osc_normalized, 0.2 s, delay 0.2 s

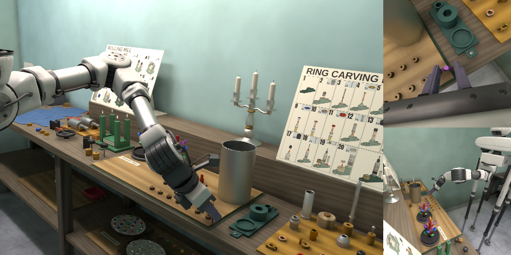R 603 -351 40, 58 -28 -76, -44 -90 -1, 29. Camera -34 -705 461, 80 54 -27, 58 -81 7

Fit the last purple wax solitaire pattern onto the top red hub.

[0.000, -0.001, -0.002, 0.000, 0.000, 0.000, 0.61]
